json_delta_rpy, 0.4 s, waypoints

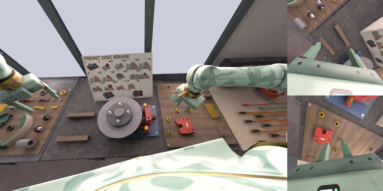R 318 -257 140, -1 0 -100, 89 45 -1, 36. L 430 367 220, 0 0 -100, 53 -85 0, 89. Base. Head -12 54. Camera 124 -15 575, 57 -12 -81, -21 -98 0

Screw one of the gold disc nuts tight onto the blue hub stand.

{"right": {"position": {"x": -6.8, "y": 39.4, "z": -49.3}, "rotation": {"roll": 0.6, "pitch": -0.7, "yaw": 41.6}}, "left": {"position": {"x": 0.2, "y": 0.2, "z": 0.1}}}
